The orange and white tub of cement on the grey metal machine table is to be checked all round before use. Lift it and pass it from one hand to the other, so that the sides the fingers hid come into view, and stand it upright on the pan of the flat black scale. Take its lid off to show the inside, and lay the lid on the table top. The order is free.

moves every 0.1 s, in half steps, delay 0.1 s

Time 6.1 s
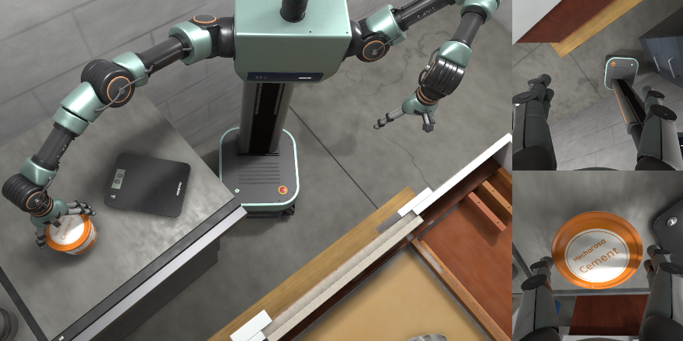C566 R387789328507599492573500568126t500425646i512576646m488576646e425711397 L623749400500600500400500495126t500575645i512426647m488426647e655675472

R501498504t500502500
Rt500498500i500499500m500500501
Rt500509504i500492503m500493503
Rt500522506i500483505m500483505
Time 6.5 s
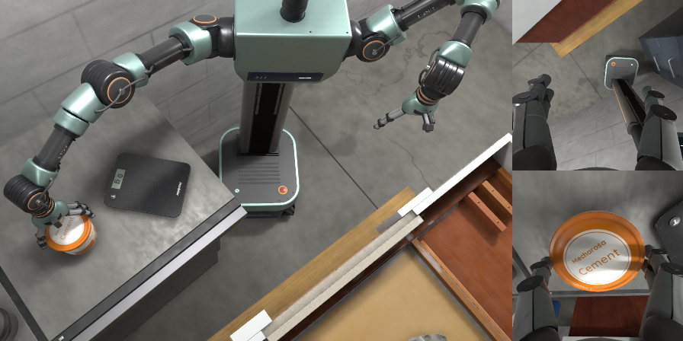C566 R387790328507599492573500568126t500425645i512571646m488572647e425711397 L623749400500600500400500495126t500575645i512426647m488426647e655675472

Rt500530506i500475506m500475505
Ri500476505
Rt500529505i500475504m500475504
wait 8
R501494502
R501486502
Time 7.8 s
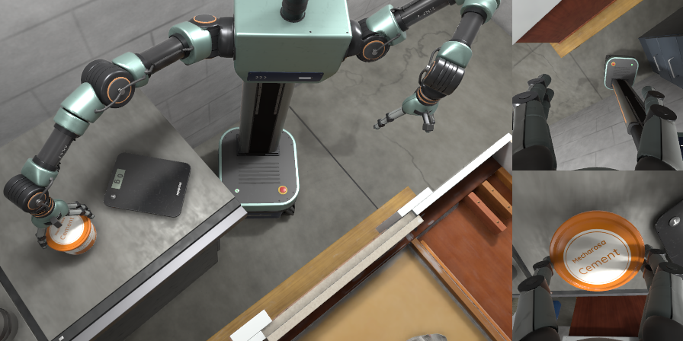C566 R387790328507599492573500568124t500428646i512569647m488569647e425711397 L623749400500600500400500495126t500575645i512426647m488426647e655675472

R501476504
R501470504
R501474504
R503482503
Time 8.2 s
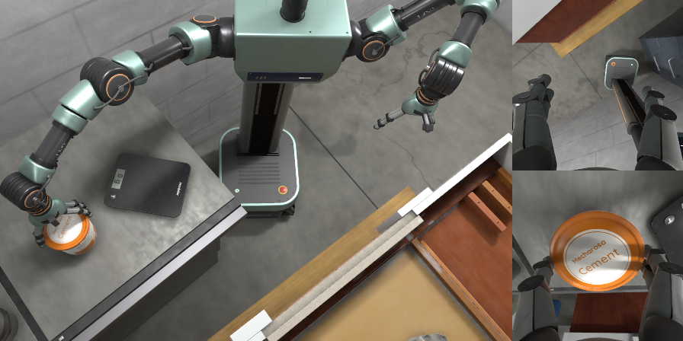C566 R387785328507599492573500568124t500428646i512569647m488569647e425709398 L623749400500600500400500495126t500575645i512426647m488426647e655675472

R503490503
hold
R501498502
hold
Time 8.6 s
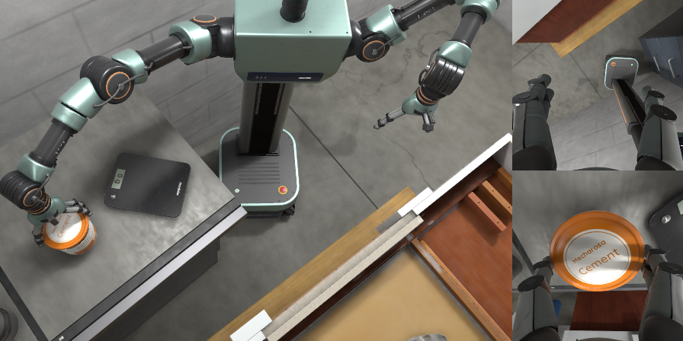C566 R388784328507599492573500568124t500428646i512569647m488569647e425708398 L623749400500600500400500495126t500575645i512426647m488426647e655675472

hold
R493494515
R481490532
R464484555500498500500
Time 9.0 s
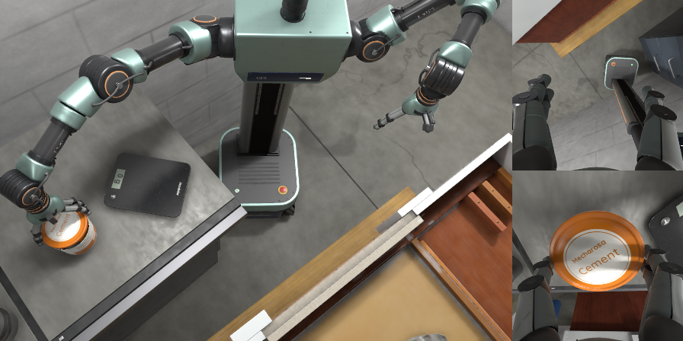C566 R385783330507599492573500568124t500428646i512569647m488569647e423707401 L623750400500600500400500495126t500575645i512426647m488426647e655675472

R449482574
R437488589
R436500592500498500500
R444526583
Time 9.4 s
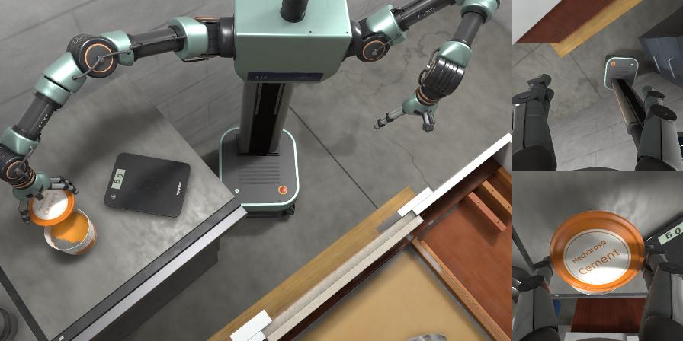C566 R373781347507599492572500569124t500428646i512569647m488569647e412705416 L623749401500600500400500495126t500575645i512426647m488426647e655676472

R455554572
R471580557
R486592539
R495590527500502500500
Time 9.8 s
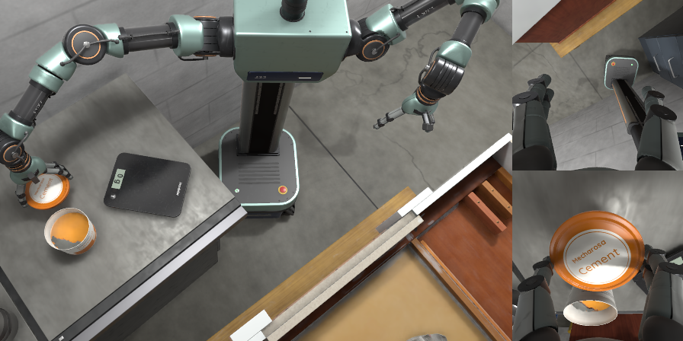C566 R366797359507599492572500570124t500428646i512569647m488569647e406713425 L623749400500600500400500495126t500575645i512426647m488426647e655675472

R500576517500504500500
R503554508
R503532503t500522505i500482504m500482504
R503514501t500507503i500494502m500494502
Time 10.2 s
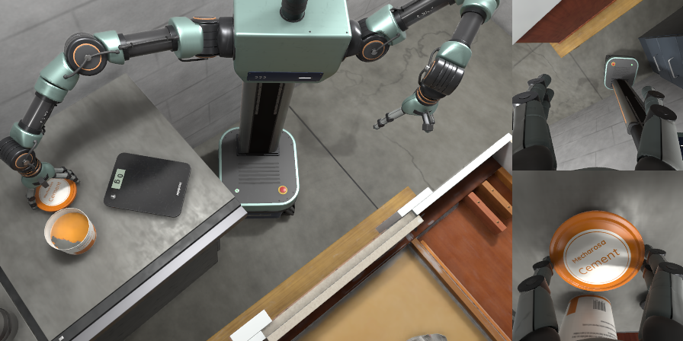C566 R366810361507599492573500568124t500428646i512569647m488569647e406717422 L623749400500600500400500495126t500575645i512426647m488426647e655675472

Rt500499500i500501500m500501500
Rt500498500i500502500m500502500
Rt500498499i500503500m500503499
R501498502t500497499i500504500m500504499
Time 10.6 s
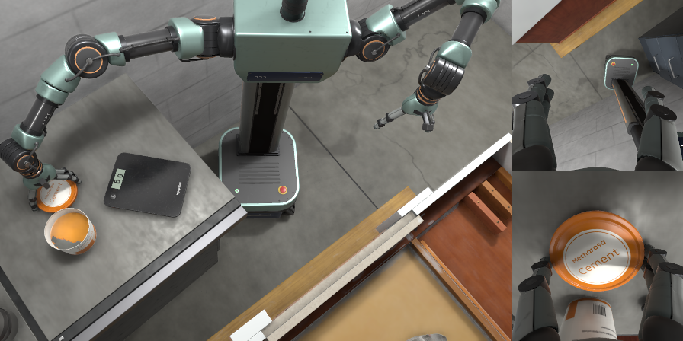C566 R366811361507599492573500568126t500424645i512572647m488572647e406718421 L623749400500600500400500495126t500575645i512426647m488426647e655675472

Ri500503499
Rt500499499
Rt500501500
R503494503t500502501i500499501m500498501
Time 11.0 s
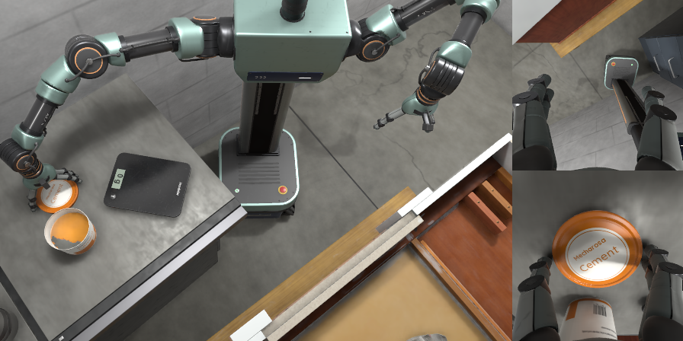C566 R365811361507599492573500568126t500423644i512575646m488575646e407718421 L623749400500600500400500495126t500575645i512426647m488426647e655675472

R503482503i500501500m500499500
R503466501t500501500m500501500
R506454494491504492500t500499499m500502499
R514446480482506483500
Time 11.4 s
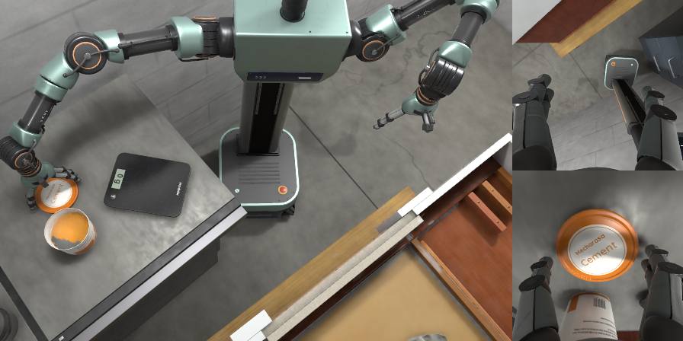C566 R366805360509599489574500568126t500424645i512575646m488575646e405716425 L623749400500600500400500495126t500575645i512426647m488426647e655675472

R529442461476508479500
R539440442473510477500
R546440431471510476500
R547444433471508476500
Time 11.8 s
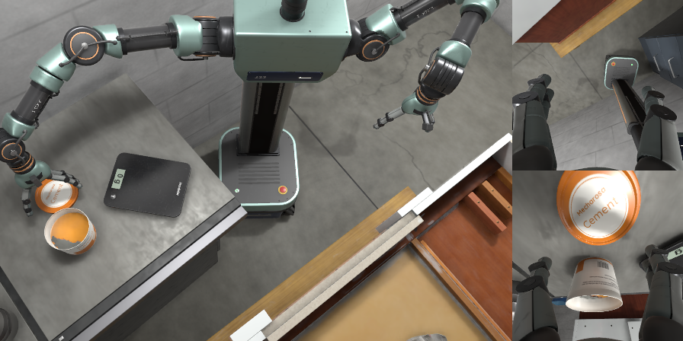C566 R374793348524592470578500562126t500423644i512575646m488576646e405714426 L623749400500600500400500495126t500575645i512426647m488426647e655675472

R545454440469508477500
R544464443469510477500
R538480451472510480500
R534490457475508483500
